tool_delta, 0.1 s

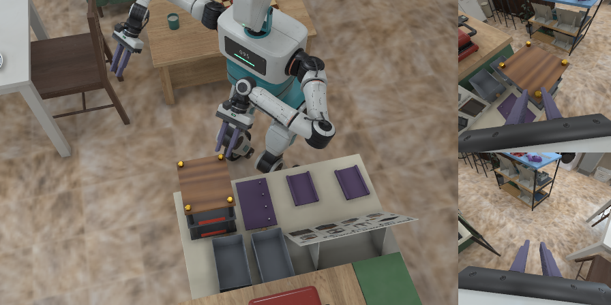R -502 1497 1302, -45 77 -45, -71 0 71, 28. L -66 1518 928, -33 77 -54, -85 0 52, 34. Base. Camera 1819, -3 85 52, 100 3 0

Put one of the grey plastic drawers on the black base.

R500499499500500500500 L508474490495498506490 B500500500
